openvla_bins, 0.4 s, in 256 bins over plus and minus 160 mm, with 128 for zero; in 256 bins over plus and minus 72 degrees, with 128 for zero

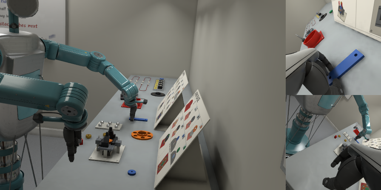R -209 174 848, -7 97 25, -7 -25 96, 20, tips 15 22 124, 15 72 126, 7 43 74. L -59 144 1615, -7 97 24, -7 24 -97, 13, tips 17 -26 107, 18 -65 107, 6 -44 74. Base. Camera 533, 7 -97 -24

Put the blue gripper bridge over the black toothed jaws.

128 128 128 128 128 128 53 128 128 128 128 128 128 128 128 128 130 105 122 128 129 128 0 128 124 127 129 133 127 129 128 124 128 128 128
